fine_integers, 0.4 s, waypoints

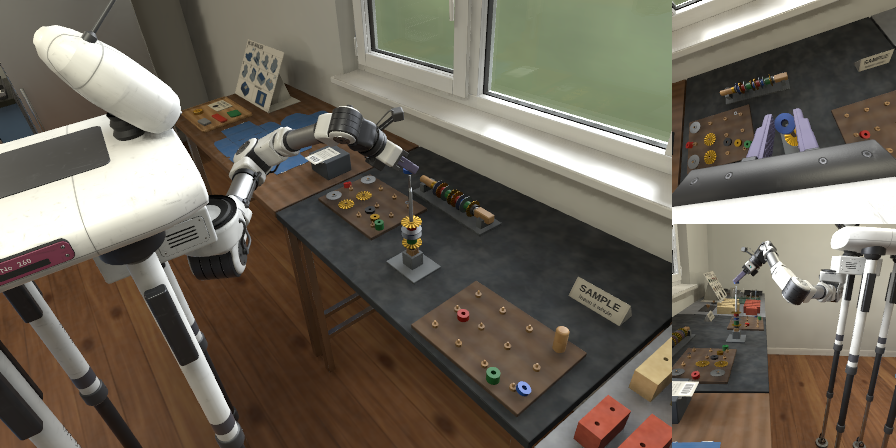R 734 7 324, 71 1 -71, 2 -100 0, 27. Base. Camera 167 -838 902, 31 75 -58, 88 -47 -13
73376,665,32417,-28946,-202,-11973,2695,0,0,0

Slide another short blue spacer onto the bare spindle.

73462,528,23179,-28948,-209,-11973,2162,2,-20,0
